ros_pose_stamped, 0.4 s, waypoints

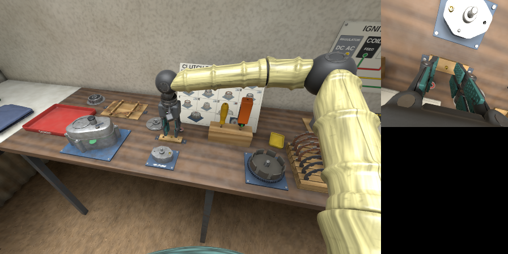R 696 15 69, -1 1 -100, 30 95 0, 36. Base. Camera 135 -9 570, 75 -8 -65, -11 -99 0
pose: {position: {x: 0.6962, y: 0.0153, z: 0.0692}, orientation: {x: -0.153, y: -0.988, z: -0.002, w: 0.003}}
gripper: {position: 0.0362}
base: {forward: 0.0000, left: 0.0000, turn_left: 0.000}

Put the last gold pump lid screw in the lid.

pose: {position: {x: 0.7267, y: 0.0127, z: 0.0717}, orientation: {x: -0.153, y: -0.988, z: -0.003, w: 0.000}}
base: {forward: 0.0002, left: 0.0000, turn_left: 0.000}
